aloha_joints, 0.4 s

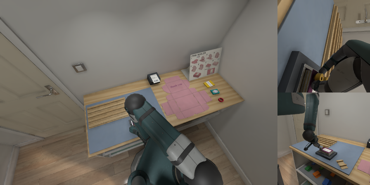R joints -67 81 124 -76 -52, 226 345 73, 59 17 -79, -27 96 0, 7, tips 15 32 124, 15 64 126, 6 44 74. Torso joints 905. Base. Head 26 57. Camera 2 204 1023, 48 24 -84, 44 -90 0
[-1.168, 1.420, 2.168, -1.335, -0.907, 0.07, 0.015, 0.032, 0.124, 0.015, 0.064, 0.126, 0.006, 0.044, 0.074, 0.905, 0.000, 0.000, 0.000, 0.456, 1.001]

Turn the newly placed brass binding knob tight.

[-1.134, 1.325, 2.168, -1.106, -0.589, 0.00, 0.017, 0.045, 0.120, 0.017, 0.051, 0.121, 0.006, 0.044, 0.069, 0.905, 0.000, 0.000, 0.000, 0.454, 1.000]
